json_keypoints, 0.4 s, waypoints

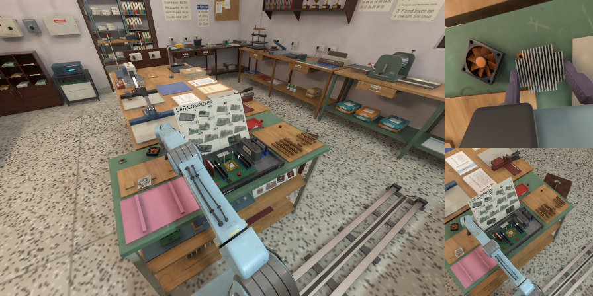R 877 2 34, 53 1 -85, 1 -100 0, 61. Base. Camera 14 139 665, 67 -41 -62, -52 -85 0
{"arm": {"points": [813.8, 1.2, 136.4, 876.5, 42.8, 34.4, 877.5, -38.6, 34.3]}, "base": [0.0, 0.0, 0.000]}

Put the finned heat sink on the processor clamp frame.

{"arm": {"points": [738.7, 22.8, 211.0, 801.9, 59.3, 109.2, 802.7, -12.6, 109.3]}}
